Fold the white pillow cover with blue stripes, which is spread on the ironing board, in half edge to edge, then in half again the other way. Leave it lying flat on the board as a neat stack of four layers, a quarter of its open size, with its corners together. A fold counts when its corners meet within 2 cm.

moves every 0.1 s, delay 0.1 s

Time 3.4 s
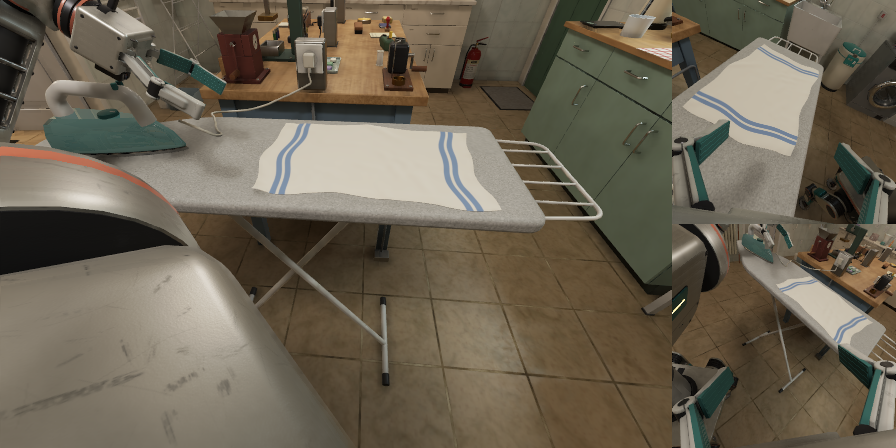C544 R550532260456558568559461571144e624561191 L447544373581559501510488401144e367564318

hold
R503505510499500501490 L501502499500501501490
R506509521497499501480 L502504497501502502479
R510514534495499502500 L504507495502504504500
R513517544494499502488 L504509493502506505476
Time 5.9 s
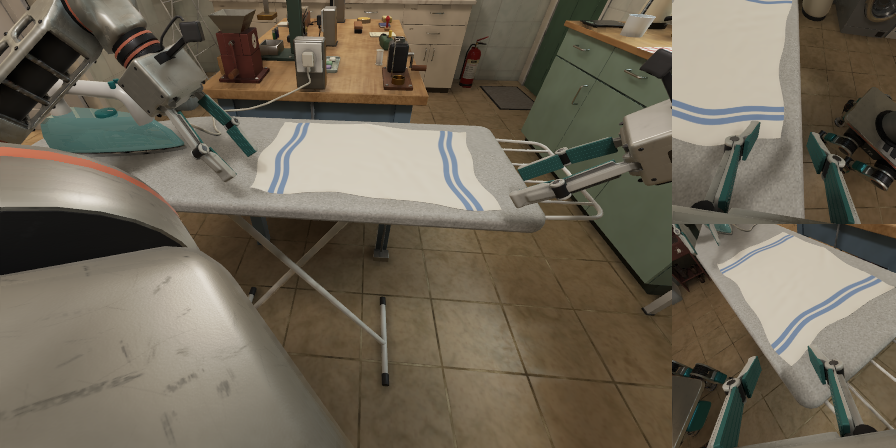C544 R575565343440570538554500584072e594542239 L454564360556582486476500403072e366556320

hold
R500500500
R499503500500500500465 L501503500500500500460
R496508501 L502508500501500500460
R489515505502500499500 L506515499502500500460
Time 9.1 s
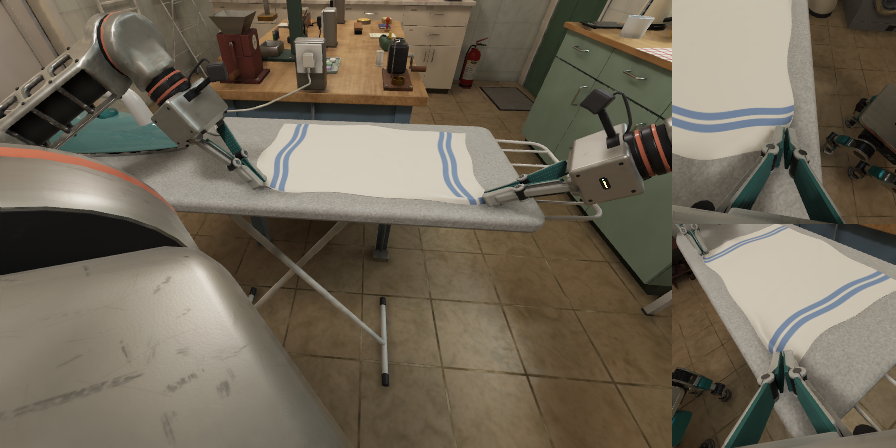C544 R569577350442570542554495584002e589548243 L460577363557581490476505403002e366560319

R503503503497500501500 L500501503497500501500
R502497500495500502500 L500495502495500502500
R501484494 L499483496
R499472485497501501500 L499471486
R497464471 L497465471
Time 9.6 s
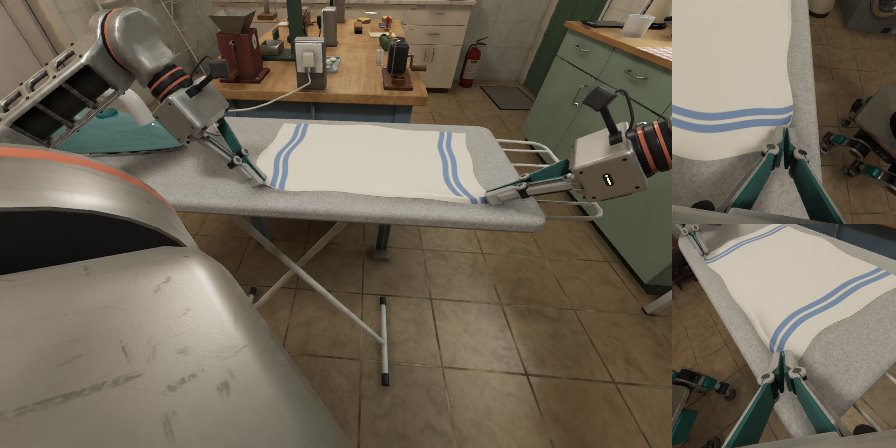C544 R570576350440570539554499584001e588544243 L460576363556582487476501403002e367559320

R497467459499502500500 L496468460
R496476451500502501500 L495475452499500500500
R496483446 L494481448
R495488446500502502500 L494487448498499499500
R495492451 L494492453
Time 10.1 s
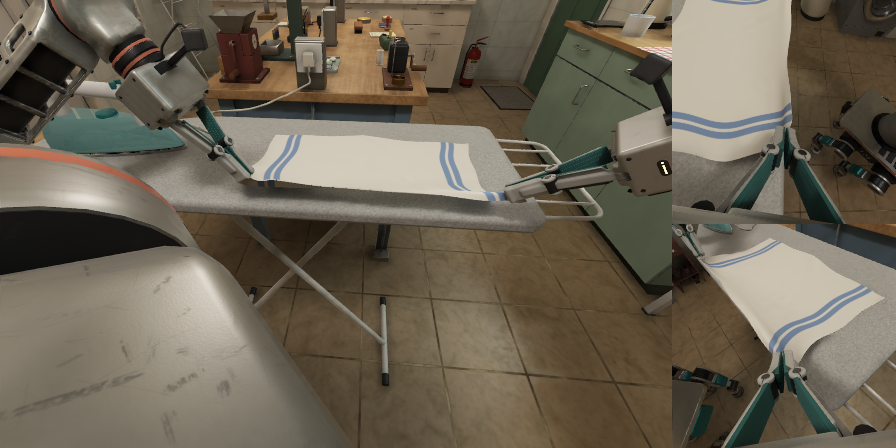C544 R568564335442571541557499582001e603549230 L458564349556582487476501403002e366560318

R496497460499502502500 L495496462
R497499470 L497498471499500500500
R499499481 L498499482499500500500
R500500490 L499500490
hold
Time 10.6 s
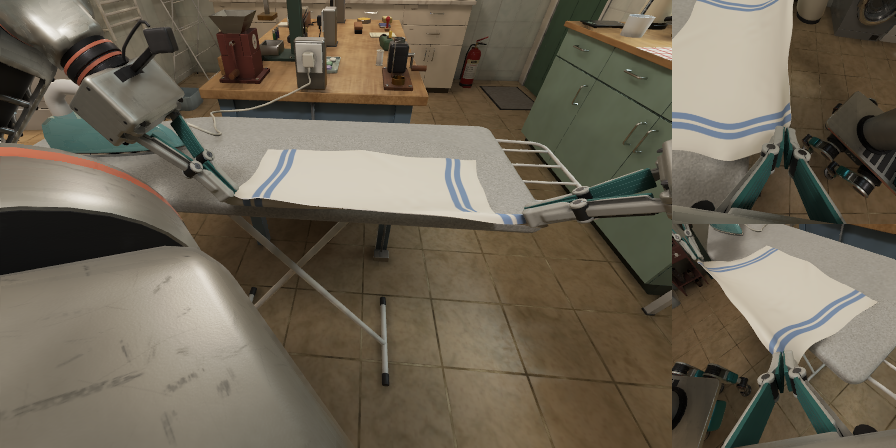C544 R567562320442570543559500581001e612555218 L457561334557581487478501403002e365565313

hold
hold
hold
R501493505500502501500 L500493505500499500500
R501486511501504501500 L500485511500498500500
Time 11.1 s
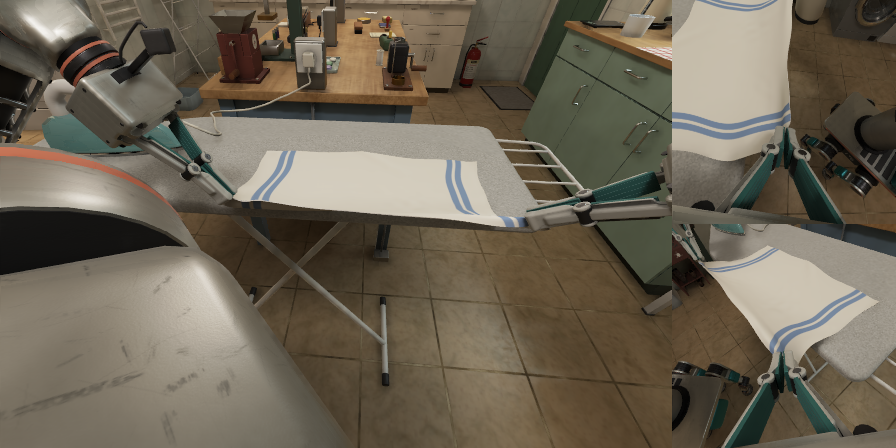C544 R567561319442569542559500581001e613555218 L457561333557581487478500403002e365566313

R501477520502507502500 L501475520500496500500
R501473529502510502500 L502471529500494501500
R502474538503512503500 L503473539500493501500
R503479546504515504500 L503478547500491502500
R503490552505517505500 L503490553501490501500
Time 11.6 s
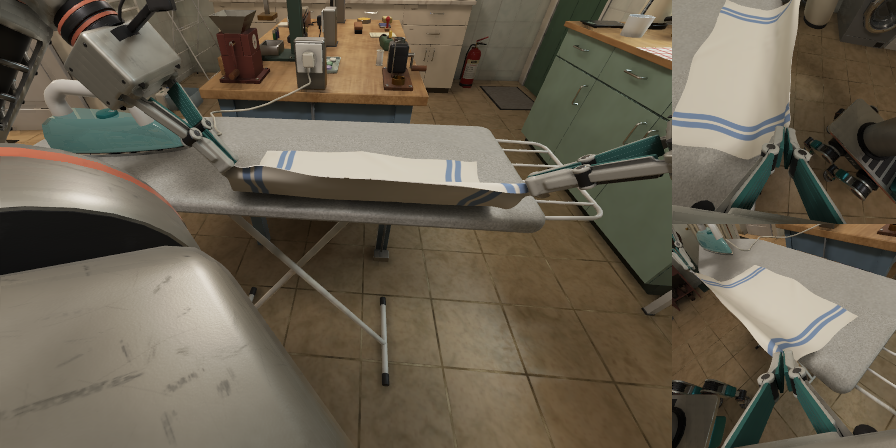C544 R567553329444567549567501574001e610551222 L457552343557581490484499401002e367560320

R502501554506518505500 L504501555501488501500
R503513554506518504500 L504513555501488500500
R503521551506517503500 L503521553501489500500
R503525546505515502500 L503525549501491500500
R502525538504512502500 L502525541501492500500
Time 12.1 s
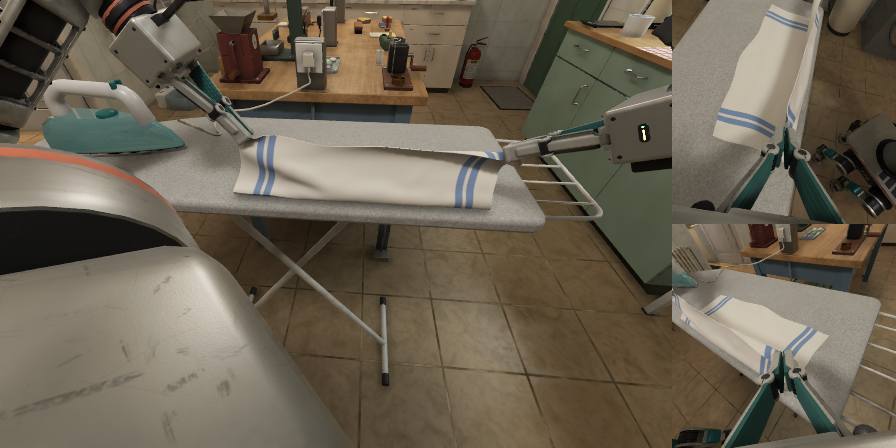C544 R568555350454560565582501558001e602552231 L459554364558582498498499400002e369554326

R501518526503508501500 L502518528
L501511515
R501504505
hold
hold
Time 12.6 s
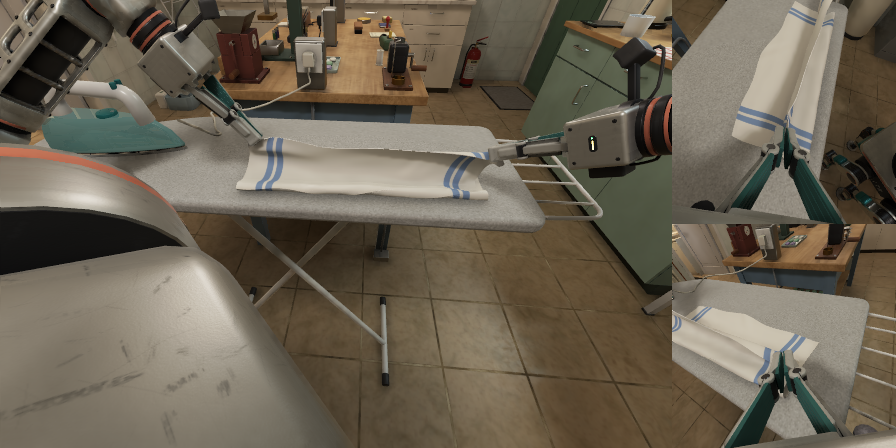C544 R568560358459557571586500550001e597557235 L459559373558582502503500400002e370555327

hold
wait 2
R501501500
hold
hold
R501506508501502500500 L500506509500498501500
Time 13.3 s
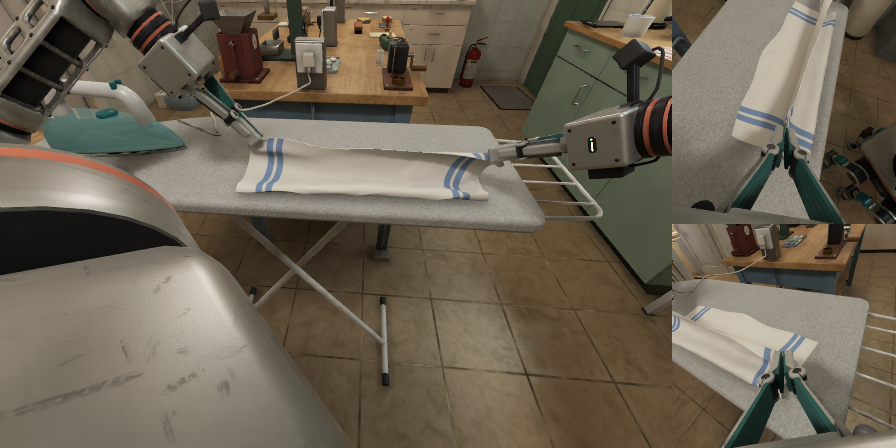C544 R569560358459557571586500550001e597557234 L459559373558582502503500400002e370555327

R502513517501504501500 L501512520500497501500
R502522529501507501500 L502521533500495501500
R502527537502509501500 L502527542500494500500
R502526537502509500500 L502528541500494500500
R502523533502508500500 L501525536501495500500
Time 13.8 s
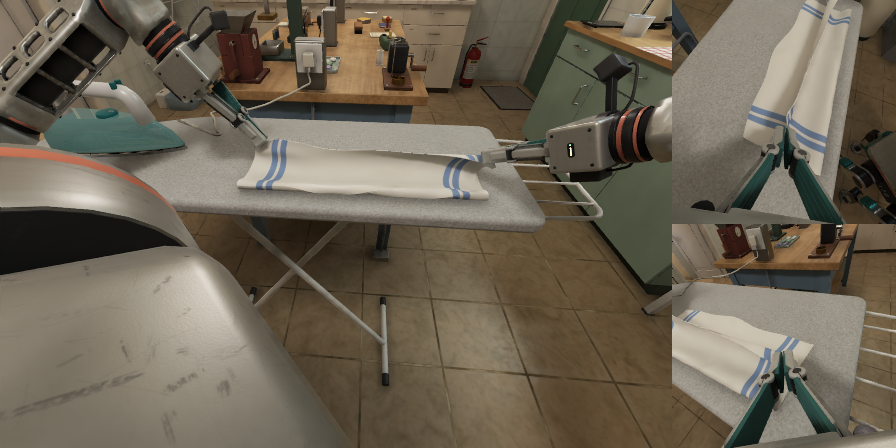C544 R569567367463556574589501545001e590558240 L460566383557582504508499400002e371554329

R502517525502507500500 L502519528
R502513519 L501514521501497500500
R501508511 L501508513
L500504507
hold
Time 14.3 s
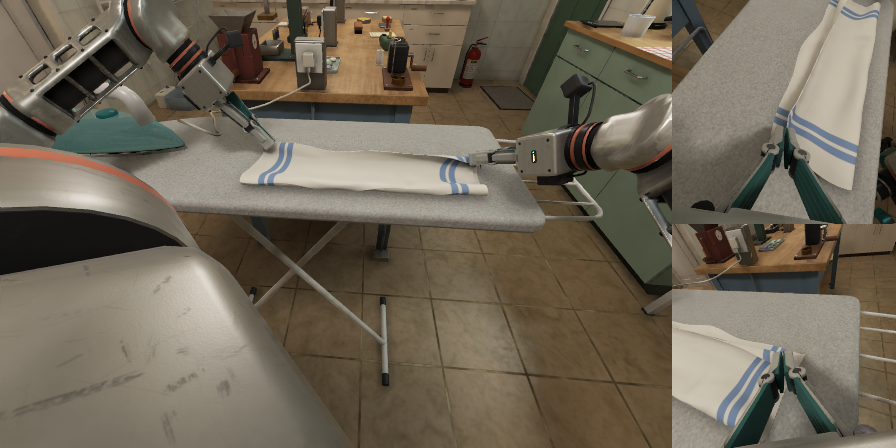C544 R570573376468555577592500538001e584558243 L461572392557582506512499401002e372554331

R500500500500501500500
R500500500
hold
hold
R501492496500499500500e502499500 L499491496500501500500
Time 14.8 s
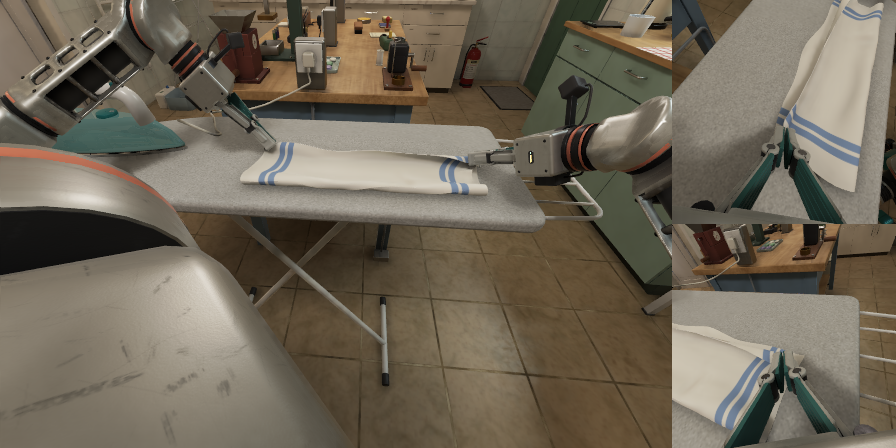C544 R570573376468554578593500538001e584559243 L461573393557582507513500401002e372554331

R500483492499497499500e505495499 L499481492500502500500
R500472485498495499500 L499468484500504500500
R500465478498493499500 L499461477500505500500
R500461471497491499500 L498456469500507500500e501489502
R499460464497489499500 L497455462500508500500
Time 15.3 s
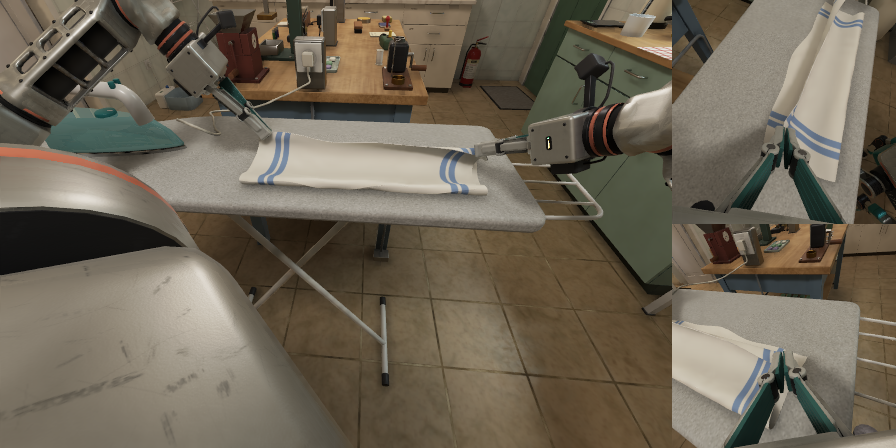C544 R569565371465556575591500543001e587556242 L460563388558582505509500400002e373552331

R498463458497488498500 L497458455500509501500
R498469454497487498500 L496464449499509501500
R498478450497486498500 L496474444499510501500
R497486447496485498500 L495483440499511500500
R496497445496485498500 L495495438499511500500
